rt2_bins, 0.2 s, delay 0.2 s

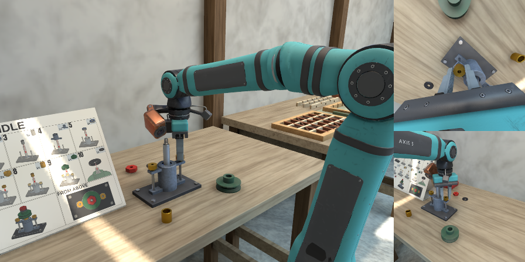R 489 69 109, 0 0 -100, -88 48 0, 26. Base. Camera -325 541 489, 80 -52 -31, -55 -84 0

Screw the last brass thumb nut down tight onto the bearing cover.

0 128 128 128 128 128 46 254 128 128 128
